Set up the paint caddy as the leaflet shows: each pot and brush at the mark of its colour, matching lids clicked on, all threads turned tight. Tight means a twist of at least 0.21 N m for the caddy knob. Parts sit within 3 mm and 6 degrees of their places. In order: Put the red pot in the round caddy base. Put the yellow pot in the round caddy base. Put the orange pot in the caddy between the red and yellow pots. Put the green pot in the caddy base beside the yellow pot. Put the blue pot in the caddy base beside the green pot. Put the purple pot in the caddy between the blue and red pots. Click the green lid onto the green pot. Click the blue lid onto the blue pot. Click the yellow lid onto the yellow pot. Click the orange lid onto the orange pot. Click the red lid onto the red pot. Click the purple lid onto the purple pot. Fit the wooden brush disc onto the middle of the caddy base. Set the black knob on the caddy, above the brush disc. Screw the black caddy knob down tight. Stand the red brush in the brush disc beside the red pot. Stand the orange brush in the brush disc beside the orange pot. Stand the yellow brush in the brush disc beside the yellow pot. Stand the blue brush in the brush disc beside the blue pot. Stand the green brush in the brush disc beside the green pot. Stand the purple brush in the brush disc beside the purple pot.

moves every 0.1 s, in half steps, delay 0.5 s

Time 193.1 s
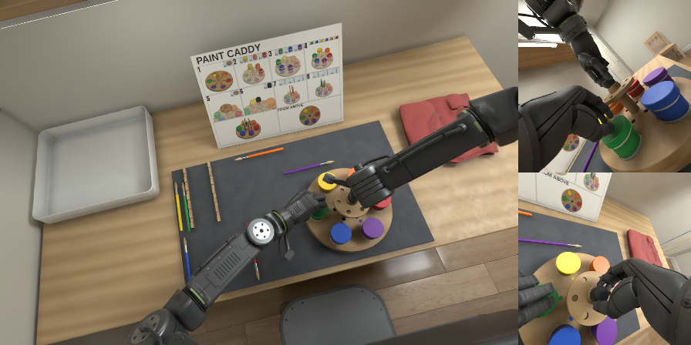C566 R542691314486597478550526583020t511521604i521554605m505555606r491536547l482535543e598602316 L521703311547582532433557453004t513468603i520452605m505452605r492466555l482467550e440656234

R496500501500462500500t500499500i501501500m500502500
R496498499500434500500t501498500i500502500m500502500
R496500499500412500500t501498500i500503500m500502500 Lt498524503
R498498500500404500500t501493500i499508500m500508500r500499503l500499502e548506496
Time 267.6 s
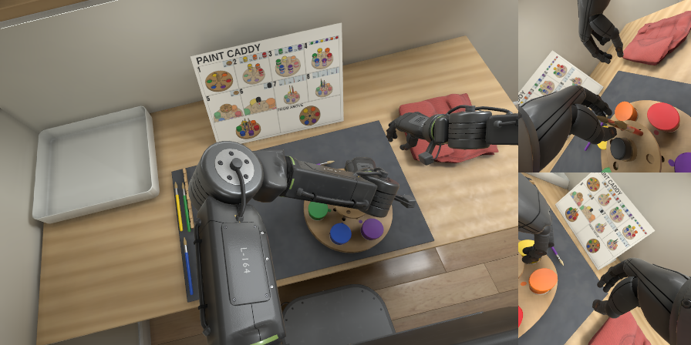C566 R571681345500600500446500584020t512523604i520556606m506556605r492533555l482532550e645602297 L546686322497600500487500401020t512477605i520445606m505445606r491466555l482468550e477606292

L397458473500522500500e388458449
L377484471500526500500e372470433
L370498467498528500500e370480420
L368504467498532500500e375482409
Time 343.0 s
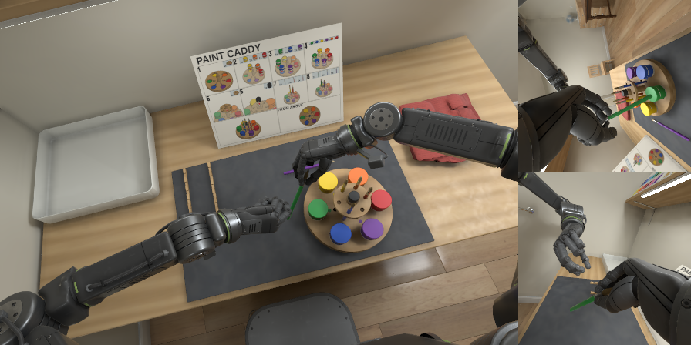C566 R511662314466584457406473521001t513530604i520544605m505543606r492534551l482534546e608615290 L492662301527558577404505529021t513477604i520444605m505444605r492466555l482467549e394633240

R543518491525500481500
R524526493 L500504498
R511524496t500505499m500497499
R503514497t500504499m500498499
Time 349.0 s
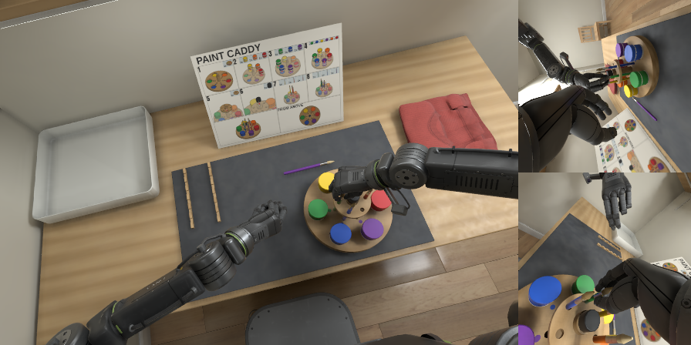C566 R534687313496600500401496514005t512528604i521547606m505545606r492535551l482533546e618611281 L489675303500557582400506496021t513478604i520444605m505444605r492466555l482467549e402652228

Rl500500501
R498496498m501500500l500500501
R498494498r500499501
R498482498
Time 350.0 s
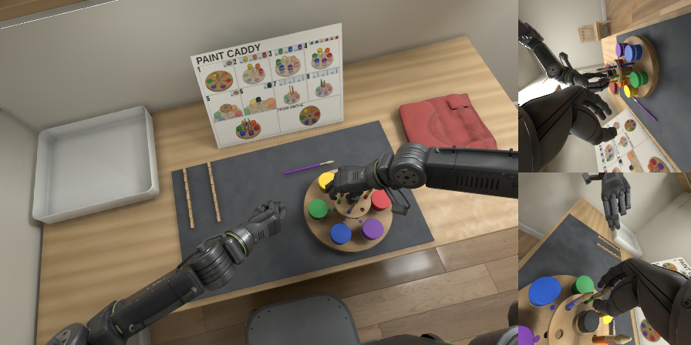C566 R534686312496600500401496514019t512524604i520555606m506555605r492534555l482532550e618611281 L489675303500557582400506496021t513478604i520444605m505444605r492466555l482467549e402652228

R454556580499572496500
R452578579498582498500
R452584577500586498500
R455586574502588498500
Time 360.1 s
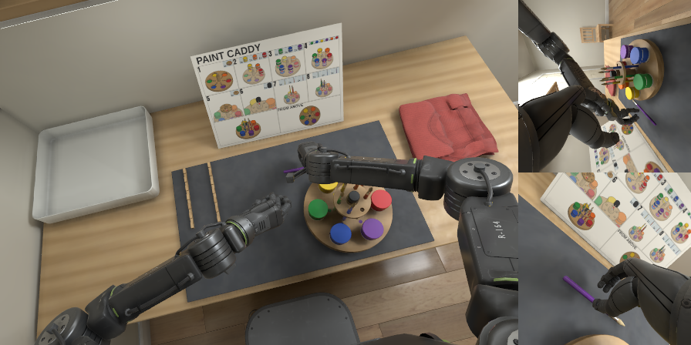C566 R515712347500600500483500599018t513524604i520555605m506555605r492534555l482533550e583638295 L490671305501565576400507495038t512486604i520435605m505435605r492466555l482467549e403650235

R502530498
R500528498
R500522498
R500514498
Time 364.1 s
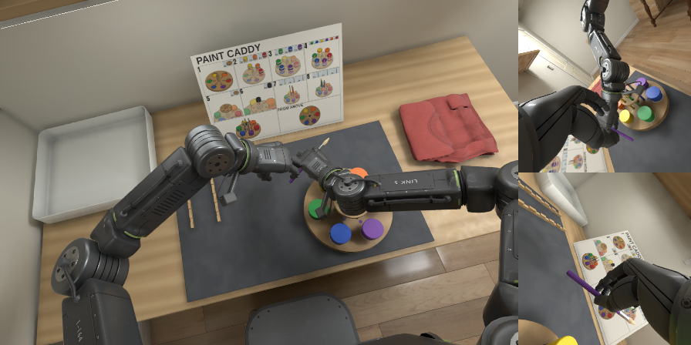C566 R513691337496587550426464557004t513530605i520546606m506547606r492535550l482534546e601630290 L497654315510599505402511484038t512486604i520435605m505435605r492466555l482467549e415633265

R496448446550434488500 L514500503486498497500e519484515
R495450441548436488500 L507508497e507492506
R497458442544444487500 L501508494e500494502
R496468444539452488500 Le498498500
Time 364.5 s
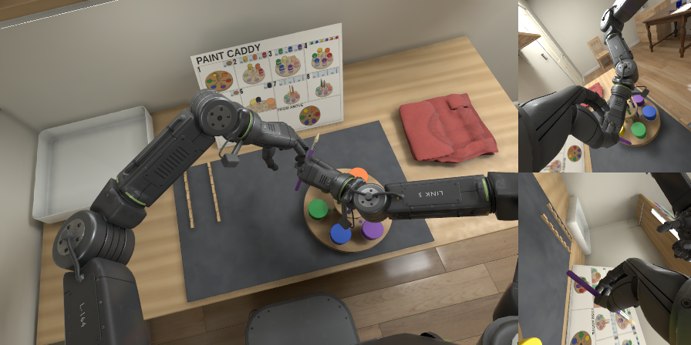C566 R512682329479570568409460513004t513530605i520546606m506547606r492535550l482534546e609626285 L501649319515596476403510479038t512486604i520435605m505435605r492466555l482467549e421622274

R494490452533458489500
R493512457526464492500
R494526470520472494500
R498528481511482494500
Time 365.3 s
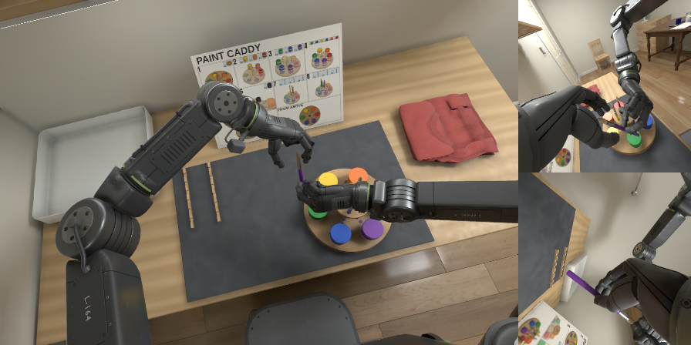C566 R510669312439539569421483440004t513530605i520546606m506547606r492535550l482534546e618619279 L504648320517592466403509477038t512486604i520435605m505435605r492466555l482467549e425618276

hold
hold
L497508495500498498500t500496500i500504500m500504500
L498518491501498496500t500495500i500505500m500505500
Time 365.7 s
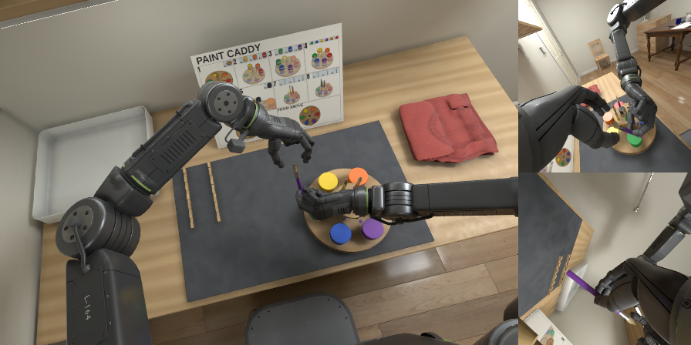C566 R510672310434536566426488433004t513530605i520546606m506547606r492535550l482534546e616618281 L504648320517592466403509477038t512486604i520435605m505435605r492466555l482467549e425618276

L501530486501498494500t500495500i500506500m500505500
L504538482t500495500i500506500m500505500
L504538482t500496500i500506500m500505500
L503532484500500500500t500496500i500506500m500505500
L503522488t500496500i500506500m500505500
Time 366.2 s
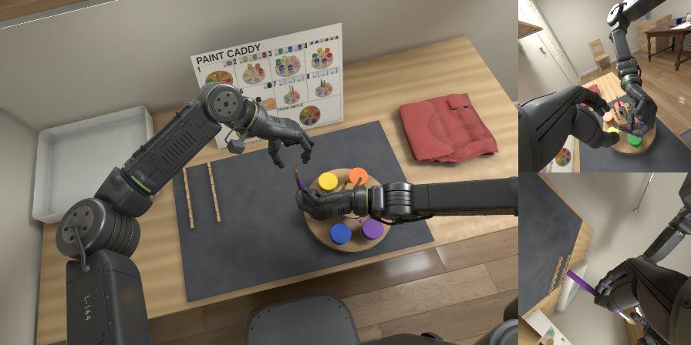C566 R510673310434536566426488433004t513530605i520546606m506547606r492535550l482534546e616618282 L504649320518592466403510477034t512484604i520438605m505438605r492466555l482467549e425619276

L502512492t500496500i500506500m500505500
Lt500496500i500506500m500505500
Lt500495500i500506500m500505500
L500500498t500495500i500506500m500505500
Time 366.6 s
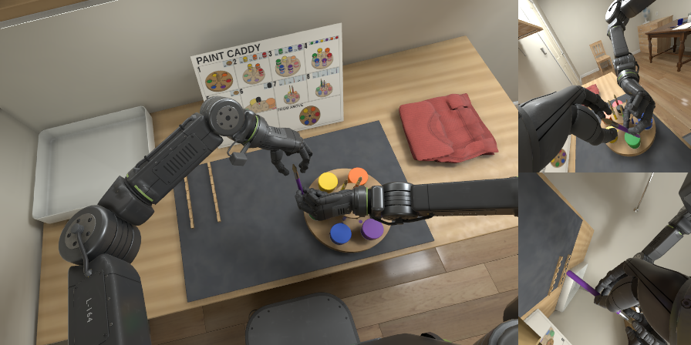C566 R510673310434536566426488433004t513530605i520546606m506547606r492535550l482534546e616618282 L504655318520592467404512476021t513478605i520445606m505444605r492466555l482467549e423623274

Rt502507497l500500499 Lt500495500i500505500m500505500
Lt500495500m500505500
Lt500497499i499503499m500501499
Rt499504499 Lt500493498i498504499m500502498r500500499l501499499
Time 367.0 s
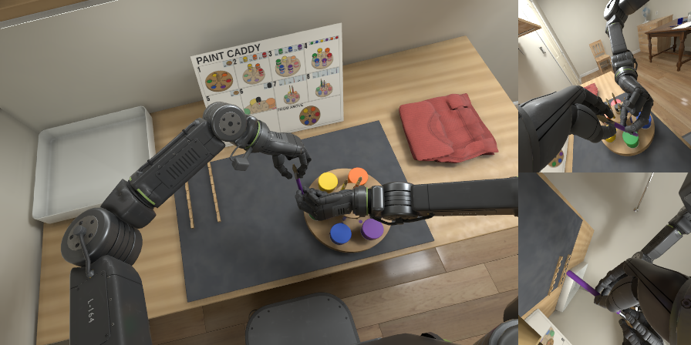C566 R510673310434536566426488433004t513530605i520546606m506547606r492535550l482534546e616618282 L505658317520592466404512476010t513474605i520452606m505450605r492466555l482467549e423624274

Rt499502500i500498499 Lt500495498i499503499r500500498l501499498
Rt499499502i500498500m500498501r500499506l500499505 Lt500494499i499504499m500504499
Rt499500502 Lt501494498r500500498l500500498
Rt499502501 Li500502499r500500498
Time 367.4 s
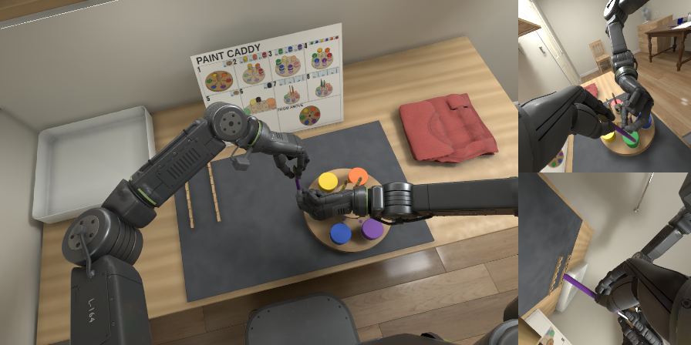C566 R510673310434536566426488433000t514534603i519543605m505544605r492535550l482534545e616618282 L505658317520592466404512476002t513470605i521457606m505455606r492466555l482467549e423625274

Rt500502499i500498499m500498499
Rt500500499i500499499m500500499
Rt500495500i500505501m500505500
R501498496t500491500i500511500m500511500
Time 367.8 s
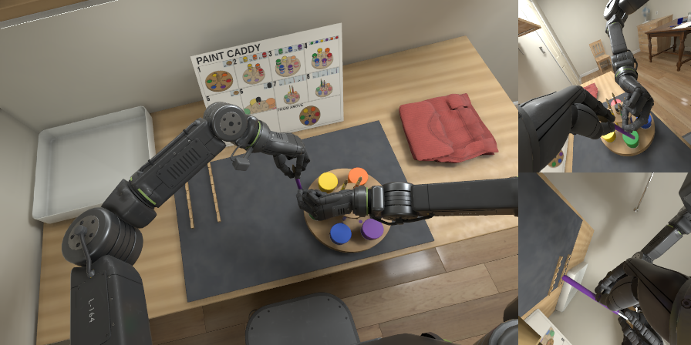C566 R510673310434536566426488433000t513534604i520543606m505543605r492534553l482533548e616618282 L505658317520592466404512476001t512470605i520459605m505454605r492466553l483467548e423625274

Rt500490500i500513500m500512500
R507494489i500508499
R515490481i500504500
R532486468496506501500 Lm499504498r499499499
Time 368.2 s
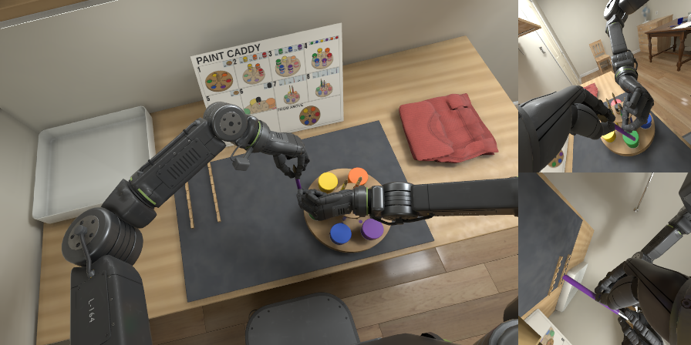C566 R510673310434536566426488433000t513534604i520542605m505542605r492534556l482533550e616618282 L505658317520592466404512476000t513469605i521459605m506454606r492466552l482467547e423625274

R549488454485514505500 Ll500499499
R568496443471528512500 L504496491502502500500
R579510440459542518500 L515490479504504501500m500504498
R582522444451552520500 L529482463506508501500
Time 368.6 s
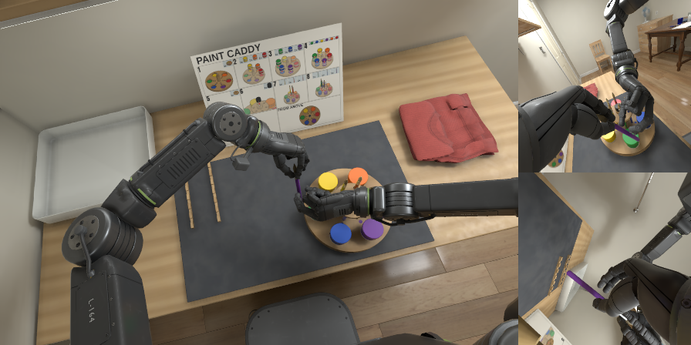C566 R510672309434536566426488433018t513524604i520555605m505555605r492534556l482533550e617618281 L505658317520592466404512476000t513469604i521459605m506454606r492466552l482467546e423625274

R581530450444556520500 L547474445510514502500
R575532457444558522500 L566466433515522505500
R572534461442558522500 L586460425521528507500e539468527
R572534463442560522500 L603454435523534507500e569458540
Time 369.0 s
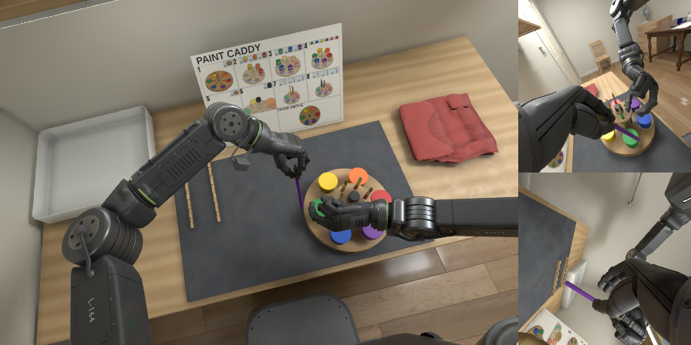C566 R520671302440541568421478443019t513523604i520556605m505555605r492534556l482533550e624616272 L506658316519592467403512477000t513469604i521459605m505455606r491465551l482466546e423625274

R572534463442560522500 L614450458525538508500
R574534463444560522500 L621460488527538508500
R574536463444558522500 L624476513527538506500e636454534
R574536463446556521500 L609508524525534506500e630448525
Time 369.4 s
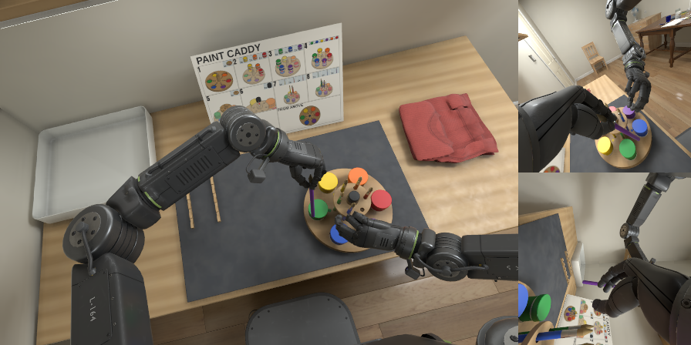C566 R534676294457557569412455483019t513523604i520556605m505555605r492534556l482533550e631615259 L514653308514595472402511486000t513469604i521459605m505455606r491465551l482466546e425623275

R574536463449552519500 L581546522521530505500t500494498m500505497e604464513
R569534464456546515500 L548572515520524504500r500500499
R562528469464538513500 L523578507514516501500t499493498
R549524474474528508500 L507566504510510500500
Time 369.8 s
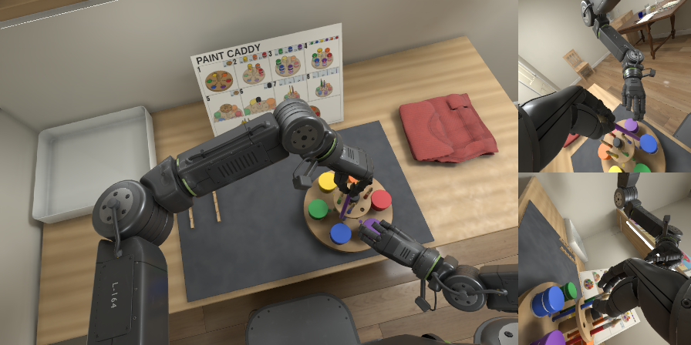C566 R546682288469573561420446525019t513523604i520556605m505555605r492534556l482533550e633612253 L531647302505598482400507507000t513469604i521459605m505455606r491465551l482466546e439616282

R537518482482516506500 L500548500t499494498
R523512487491508502500 L498530498
Lt499495499m500504498
hold
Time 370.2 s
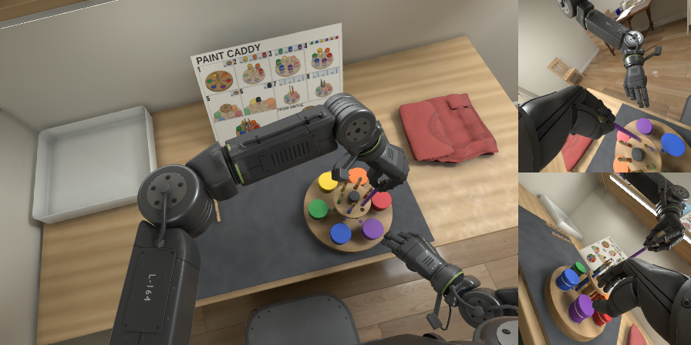C566 R560690281476587543443452566019t513523604i520556605m505555605r492534556l482533550e635608248 L547654306499600495404500528000t513469604i521459605m505455605r491465550l482466546e458610285

Lr500500501
R498498498500500500500 Li499501500
hold
hold
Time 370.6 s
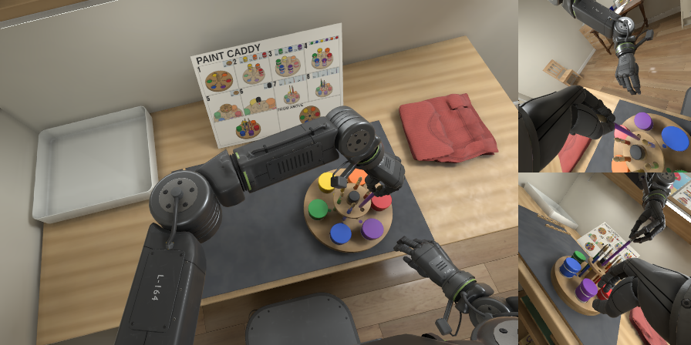C566 R567693278477590536451457576019t513523604i520556605m505555605r492534556l482533550e636606246 L548662307499600498405499531000t513468604i521459605m505455605r491465550l482466545e461615285

hold
hold
hold
L497498497
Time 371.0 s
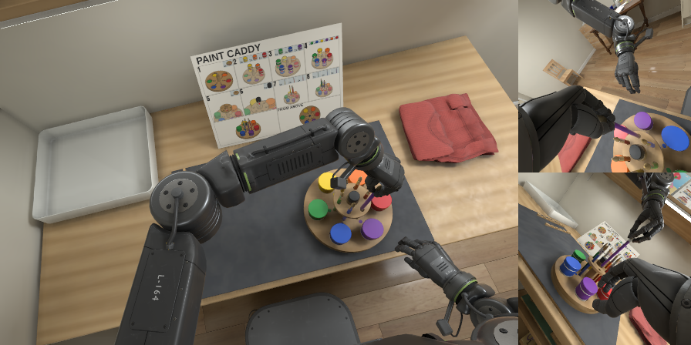C566 R567693277477591536452458577019t513523604i520556605m505555605r492534556l482533550e636605246 L548663307499600499405499530000t513469605i521459605m506454605r491465551l482466546e461615284

hold
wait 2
L500500498504500501500t500494498
L500502498506500499500
L501502496506500499500
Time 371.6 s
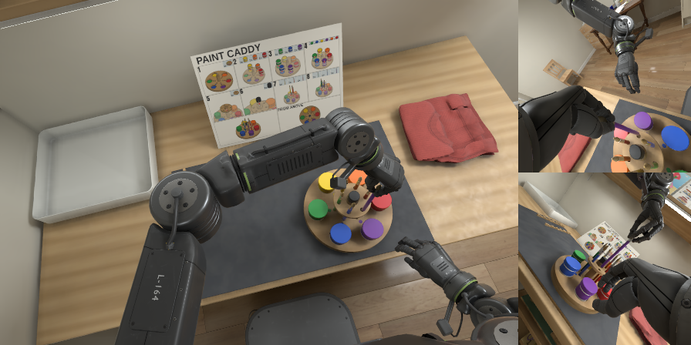C566 R567693278477591536452458577019t513523604i520556605m505555605r492534556l482533550e636605245 L548663307499600499405499530000t513469605i520459605m506454605r491465551l482466546e461615284

Lr500500499
L498500498502500500500
Lt500493498m499505498
hold
hold
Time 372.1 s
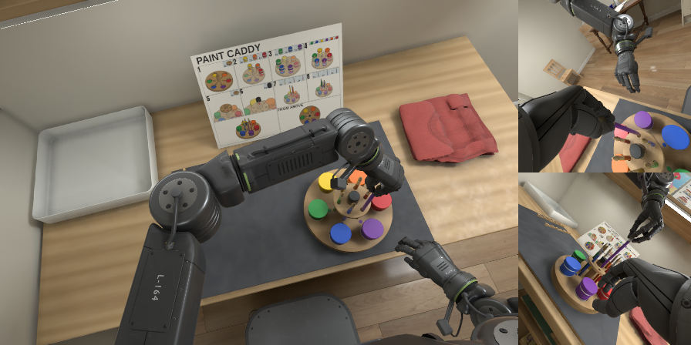C566 R567693278477591536452458577019t513523604i520556605m505555605r492534556l482533550e636605245 L548663307499600500405499530000t513469605i520459605m506454605r491465551l482466546e460615285

L498502498500500498500m500506497
L498504498
L498508498502500498500
L498510498
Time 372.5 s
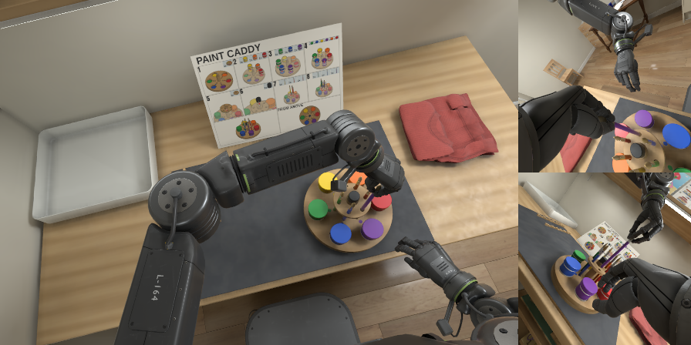C566 R567693278477591536452458577019t513523604i520556605m505555605r492534556l482533550e636605245 L548663307499600502405498530000t513469605i520459605m505454605r491465550l482466545e460615285

L498512498
L498512498
L498514498
L497514495
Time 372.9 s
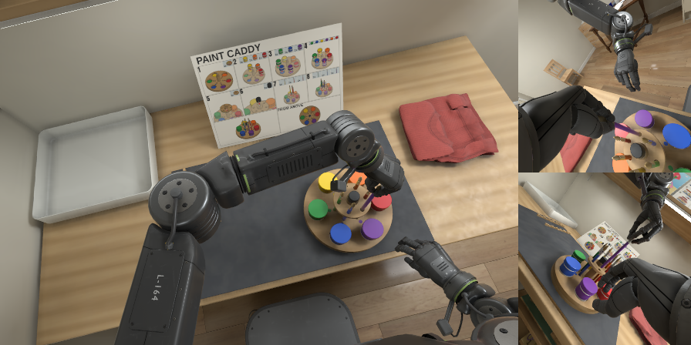C566 R567693278477591536452458577019t513523604i520556605m505555605r492534556l482533550e636605245 L548664307499600502405499530000t513468605i520459605m505455605r491465550l482466545e460615284

L497510495
hold
L498500498
hold
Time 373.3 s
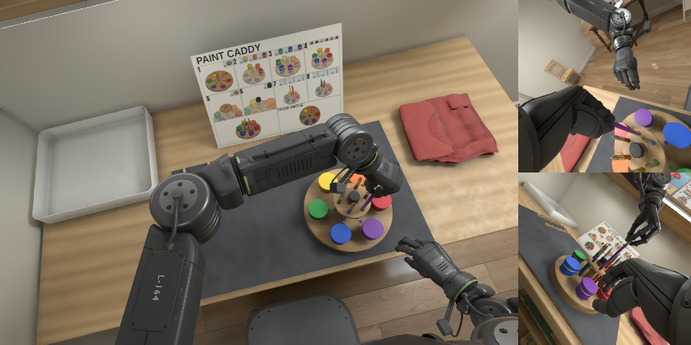C566 R567693278477591536452458577019t513523604i520556605m505555605r492534556l482533550e636605245 L548666307500600503405499530000t513468605i520459605m505455605r491465550l482466545e460616284

hold
hold
L497508497500500498500
L497518497501500496500
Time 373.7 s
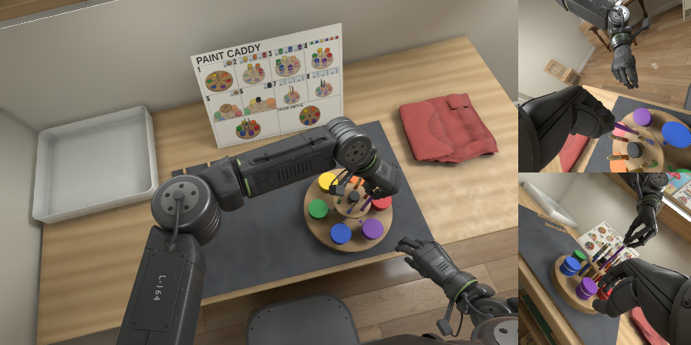C566 R567693278477591536452458577019t513523604i520556605m505555605r492534556l482533550e636605245 L548668307499600503405499530000t513468605i520459605m505455605r491465550l482466545e460618284

L497532497
L497542495
L497546495
L497546495
L497542497
L497536497
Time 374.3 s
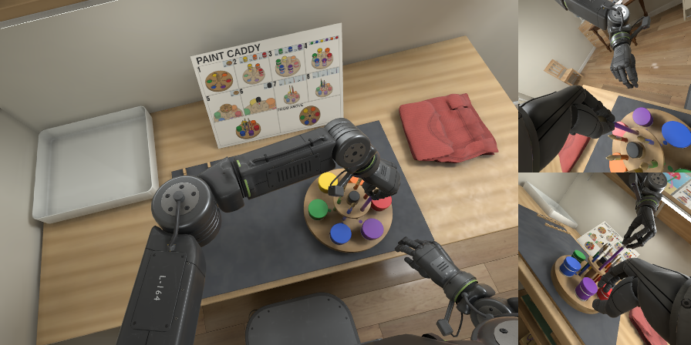C566 R567693278477591536452458577019t513523604i520556605m505555605r492534556l482533550e636605245 L548669307500600503405499530000t513468605i520459605m505455605r491465550l482466545e460619284

L499524496
hold
hold
hold
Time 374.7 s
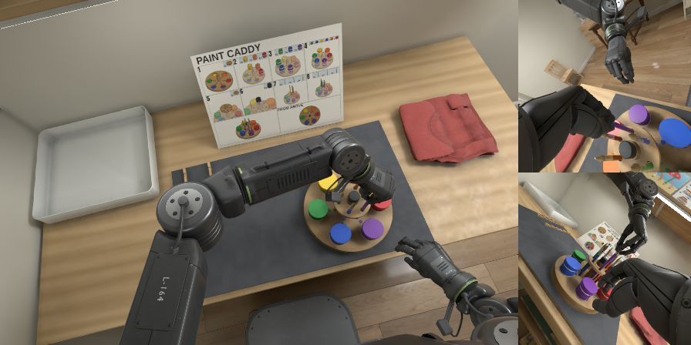C566 R567693278477591536452458577019t513523604i520556605m505555605r492534556l482533550e636605245 L548677307501600503405500530000t513468605i520459605m505455605r491465550l482466545e460623283

hold
L498500500500500498500
L498504500
L498508500
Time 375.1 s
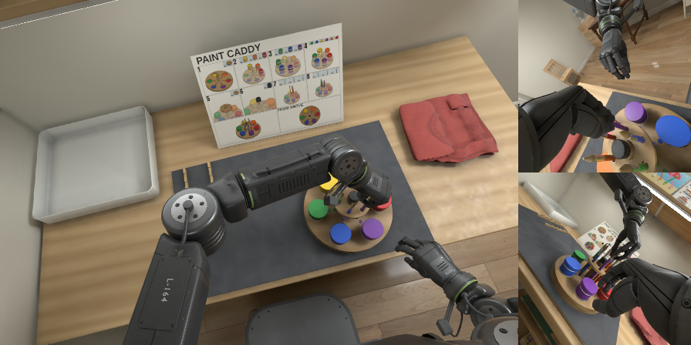C566 R567693278477591536452458577019t513523604i520556605m505555605r492534556l482533550e636605245 L548682307501600503405500530000t513468605i520459605m505455605r491465550l482466545e461626282

L498510498
L497512495500500498500
L495514495503500497500
L495514495e496522491
L495510495e500524490
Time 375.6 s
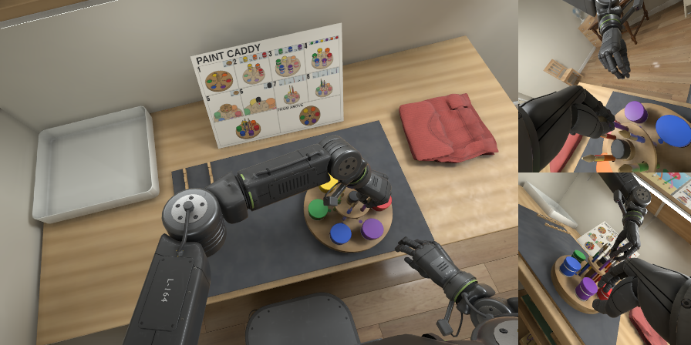C566 R567693278477591536452458577019t513523604i520556605m505555605r492534556l482533550e636605245 L548683307502600503405501530000t513468605i520459605m505455605r491465550l482466545e461627282

L497506497
hold
hold
hold
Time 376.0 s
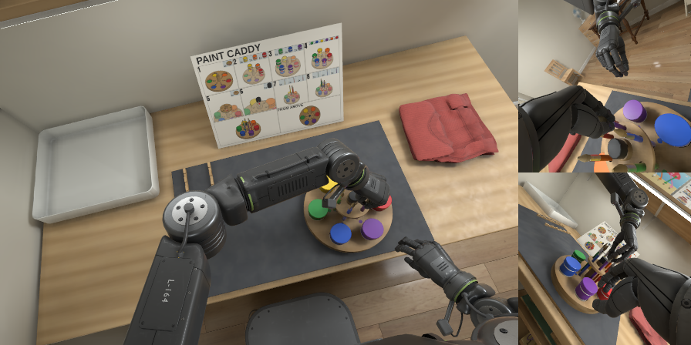C566 R567693278477591536452458577019t513523604i520556605m505555605r492534556l482533550e636605245 L548685307503600504405502530000t513468605i520459605m505455605r491465550l482466545e460628281

Lt499495498m500504498
Lt500498500i500501500m500501500
Lt500501500i500499500m500499500
Lt500501500m500499500
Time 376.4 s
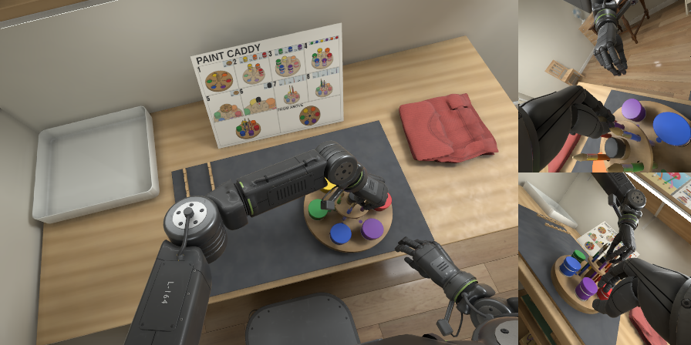C566 R567693278477591536452458577019t513523604i520556605m505555605r492534556l482533550e636605246 L547686307503600504405502530000t513468605i520459605m505455605r491465550l482466545e460631280

Lt500502500i500497501m500498500
Lt500502500i501493502m500498500
Lt500505499i501490500m500494499r500500501l500500501
Lt500507499i500487500m500492499r500501502
Lt500504500i500487500m500494500r500501503l500500501
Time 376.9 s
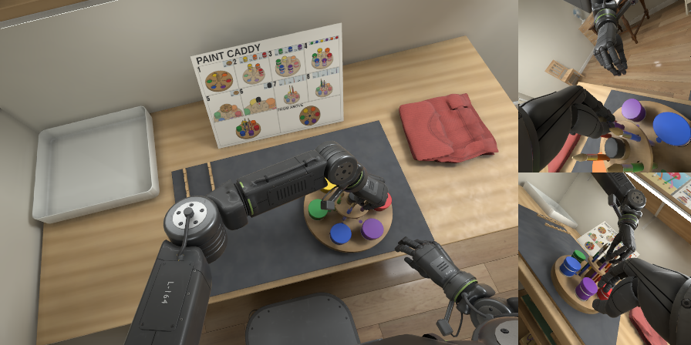C566 R567693278477591536452458577019t513523604i520556605m505555605r492534556l482533550e636605246 L547686307503600504405502530000t513470605i520459605m505454606r491465550l482466545e460631280

Li500494500l500500501
Lr500500502l500500501
Lr500500502l500500501
R498498498 Ll500500501
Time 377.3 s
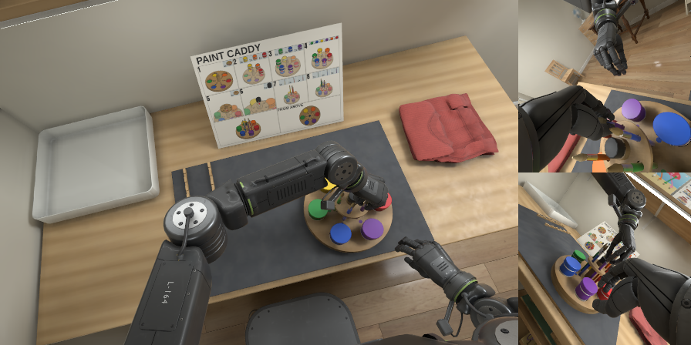C566 R567693278477591536452458577019t513523604i520556605m505555605r492534556l482533550e636605246 L547686307503600504405502530008t512473605i520454606m505450606r491465550l482466546e460631280

R500486502498500500500 L498496498r500500502l500500501
R502474509497500497500 L498494498r500500501l501501502
R508460528493498494500 L498480498
R514454548490496492500 L498462498
R522452575484496488500 L498436498
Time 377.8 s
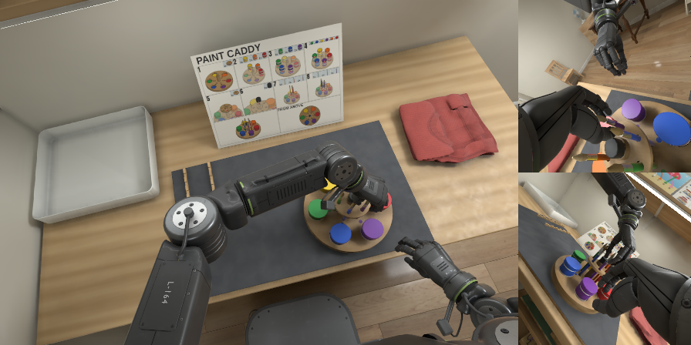C566 R567693278477591536452458577019t513523604i520556605m505555605r492534556l482533550e636605246 L547686307503600504405502530020t512477605i520445606m505445606r492466554l481466547e460631280

R526454594481496485500 L495414497
R520456605479496485500 L471412494500494500500
R505458606477494485500 L443422491498488500500
R480460600479494485500 L414444489498484500500e405466502
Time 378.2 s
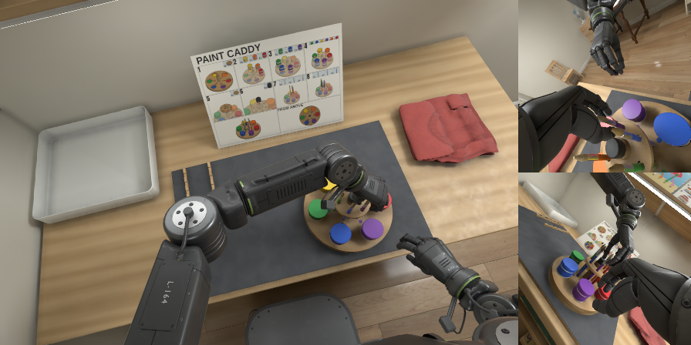C566 R568690279478592534451460577019t513523604i520556605m505555605r492534556l482533550e636601243 L547685307503600504405502530020t512477605i520445606m505445606r492466555l482467549e460631280

R457462593480494487500 L396468487498480500500
R441462583482496488500 L382486486498476502500
R435466574482496488500 L370498484498472502500
R438470560484496490500 L363504482498468502500
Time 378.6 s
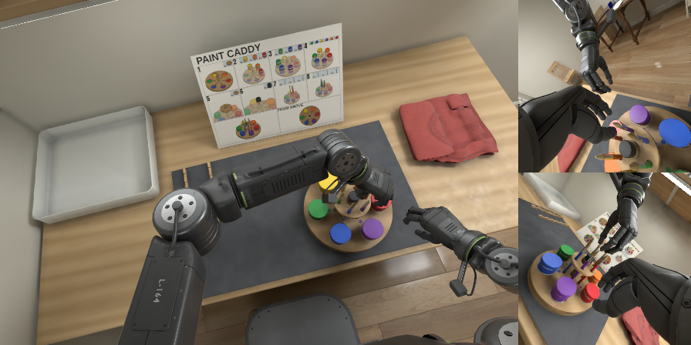C566 R573683294486596523446473580020t513523604i520556605m505555605r492534556l482533550e636593239 L546673306503600504404502530020t512477605i520445606m505445606r492466555l482467550e456625282

R445474545485496493500 L359508479496464501500e367494436
R454478533491496496500 L357508481496462501500e375490427
R464484523495498497500 L357508481496460501500e379488416
R476490515498498498500 L356508483498460500500e389488408
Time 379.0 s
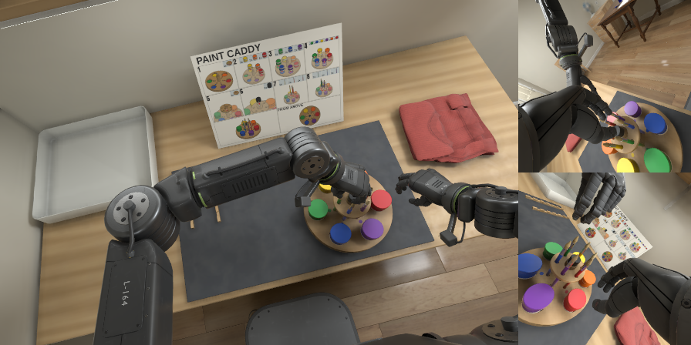C566 R568677311494599510442488580020t513523604i520556605m505555605r492534556l482533550e634594251 L530666305503600504402502518020t512477605i520445606m505445606r492466555l482467550e438621281

R486494507 L356510483498460502500
L357510481498460502500
L357510481496460501500
L357508481496460501500
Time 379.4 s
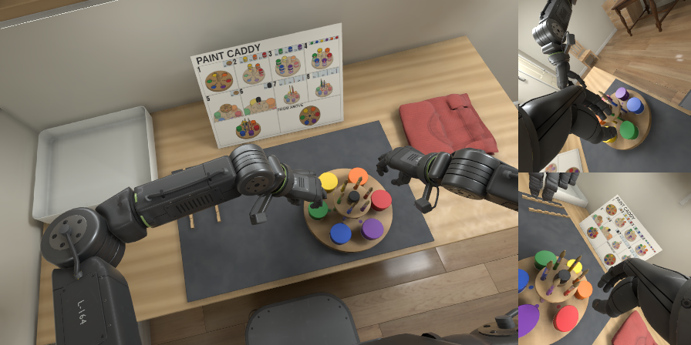C566 R559673320499600501440499580020t513523604i520556605m505556605r492534556l482533550e632615256 L507667302502600504400502498020t512477605i520445606m505445606r492466555l482467550e416620271

L356508482498460502500
L356508482498462502500
L356510482498464502500
L360508483498468502500
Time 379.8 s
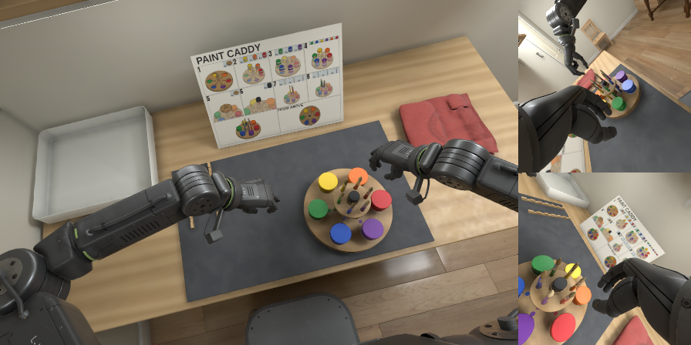C566 R556672322500600500439500579020t513523604i520556605m505555605r492534556l482533550e630622258 L483668300501600503403502474020t512477605i520445606m505445606r492466555l482467550e397618254

L370508484498472502500
L385506485498476502500
L403506487500480502500
L422504491500486500500
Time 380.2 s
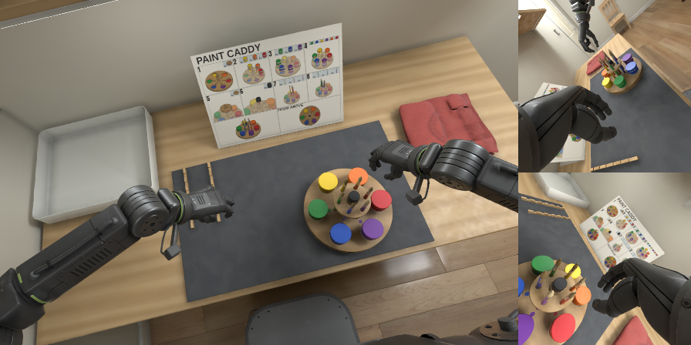C566 R556672322500600500439500579020t513523604i520556605m505555605r492534556l482533550e630622258 L458669297501600502412502452020t512477605i520445606m505445606r492466555l482467550e386615234

L444502494500492500500
L464500494
L480500496
hold
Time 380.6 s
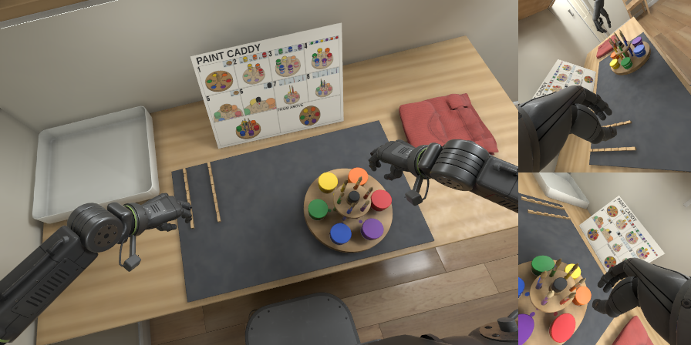C566 R556672322500600500439500579020t513523604i520556605m505555605r492534556l482533550e629622258 L436671294501600501422501438020t512477605i520445606m505445606r492466555l482467550e381611218

hold
hold
hold
hold
